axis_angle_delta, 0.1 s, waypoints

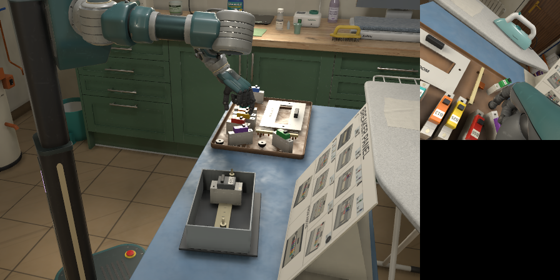R 478 -173 104, -1 0 -100, 62 -78 0, 45, tips 15 5 124, 14 88 125, 6 44 74, -10 41 66, -21 39 59. Base. Camera -200 -1265 695, 41 78 -48, 88 -47 -1

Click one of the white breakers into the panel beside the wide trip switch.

position: 0.0 -0.1 -0.4; rotation: -0.12 -0.24 0.96 0.9; gripper: 4.6; thumb: 0.0 -0.1 0.0; index: 0.0 -0.1 0.0; middle: 0.0 0.0 0.0; ring: 0.0 0.0 0.0; little: 0.0 0.0 0.0
base: 0.0 0.0 0.0
